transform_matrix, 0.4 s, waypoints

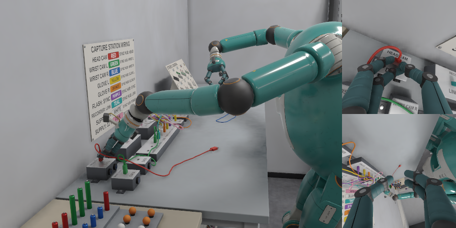R 414 -308 1005, -12 74 -67, -97 7 25, 23, tips 0 -21 145, 12 19 147, -12 19 147. L 704 331 877, 68 -1 -74, 25 -93 25, 0, tips 0 8 143, 12 -17 147, -12 6 142. Base. Camera 201 1359 1275, 25 -94 -24, -97 -25 -3
right matrix: -0.225 -0.967 -0.118 0.414 -0.674 0.067 0.735 -0.308 -0.703 0.245 -0.667 1.005; gripper: 0.023; thumb: 0.000 -0.021 0.145; index: 0.012 0.019 0.147; middle: -0.012 0.019 0.147
left matrix: 0.691 0.252 0.678 0.704 0.355 -0.935 -0.013 0.331 0.630 0.250 -0.735 0.877; gripper: 0.000; thumb: 0.000 0.008 0.143; index: 0.012 -0.017 0.147; middle: -0.012 0.006 0.142
base: 0.000 0.000 0.000

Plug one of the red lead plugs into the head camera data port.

right matrix: -0.225 -0.967 -0.119 0.415 -0.674 0.067 0.736 -0.308 -0.703 0.246 -0.667 1.005; thumb: 0.000 -0.020 0.145; middle: -0.012 0.020 0.147
left matrix: 0.696 0.249 0.673 0.703 0.355 -0.935 -0.022 0.327 0.624 0.255 -0.739 0.863; thumb: 0.000 -0.020 0.124; index: 0.012 0.012 0.133; middle: -0.012 0.022 0.131
